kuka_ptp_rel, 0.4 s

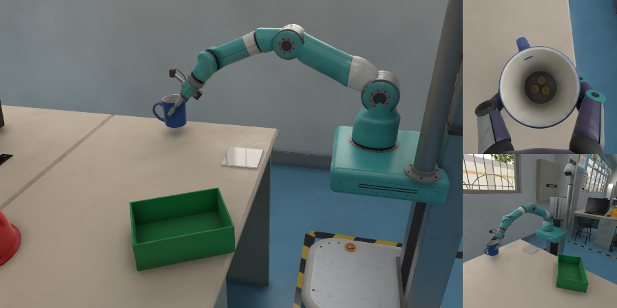R joints 5 58 56 -1 32 72, 722 -45 850, 63 0 -78, 0 -100 0, 69, tips 0 -42 122, 10 41 123, -10 42 123. Torso joints 461. Camera 169 1207 1429, 24 -84 -49, -97 -26 -3

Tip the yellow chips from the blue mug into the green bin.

PTP_REL {A1 -6.00, A2 -12.12, A3 17.23, A4 13.30, A5 -7.70, A6 -12.54}
GRIP(54.3)
